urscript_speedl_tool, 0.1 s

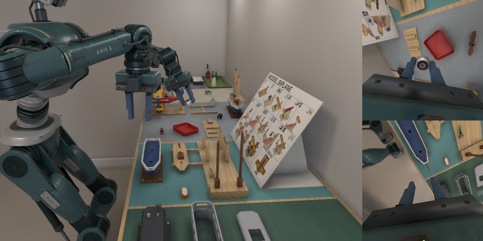R -118 268 778, -3 100 1, 97 3 -22, 40. L 22 361 1226, 41 91 3, -86 37 36, 36. Base. Camera 500, -1 34 94, 100 2 0

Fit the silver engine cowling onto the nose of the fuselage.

speedl(in_tool([0.000, 0.000, 0.000, 0.00, 0.00, 0.00]), a=5) # right
rq_move(161) # right
speedl(in_tool([-0.239, 0.034, -0.063, 0.73, -0.47, 0.91]), a=5) # left
rq_move(188) # left
set_base([0.000, 0.000, 0.00])
